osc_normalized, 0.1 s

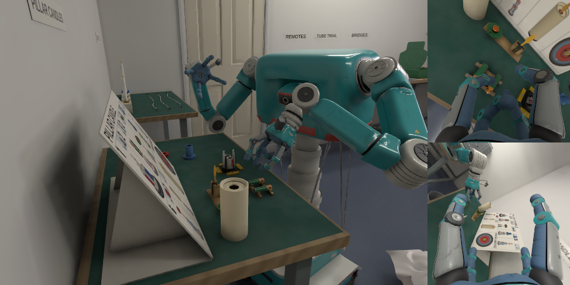R 409 -159 267, 35 93 -7, 90 -32 31, 126, tips 0 -73 123, 72 0 123, 0 72 123, -72 0 123. L 475 189 66, 63 -13 -77, 72 -27 64, 14, tips 0 44 123, 17 0 123, 0 17 79, -18 0 123. Camera 941 646 366, -54 -77 -34, -82 58 -3

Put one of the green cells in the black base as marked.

[0.000, 0.000, 0.000, 0.000, 0.000, 0.000, -1.00, 0.000, 0.000, 0.000, 0.000, 0.000, 0.000, 0.000, 0.000, 0.000, 0.000, 0.000, 0.000, -0.001, -0.001, -0.014, 0.000, 0.000, 0.000, 0.78, 0.000, 0.000, 0.000, 0.000, 0.000, 0.000, 0.000, 0.000, 0.000, 0.000, 0.000, 0.000]
